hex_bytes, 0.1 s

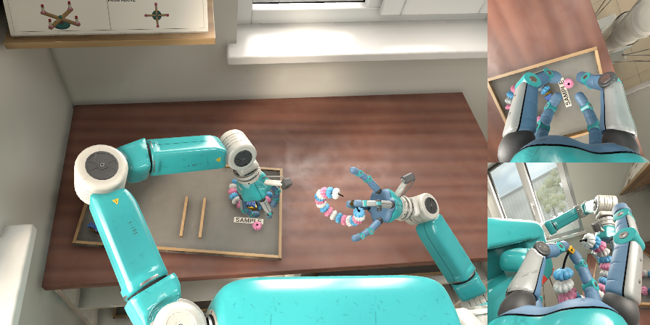R 285 855 490, -89 -42 -18, -46 81 37, 6, tips 0 -9 123, 76 0 122, 0 10 123, -76 0 122. L 91 966 536, 35 92 -16, 38 -29 -88, 33, tips 0 23 123, 23 0 123, 0 -23 123, -23 0 123. Base. Camera 1080, 3 82 57, 100 -4 0

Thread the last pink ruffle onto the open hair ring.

800800800800800800FFF8008008008008008008008008008008008007BD7CB8BB9257187D2BBE800800800800800800800800800800800800800800800
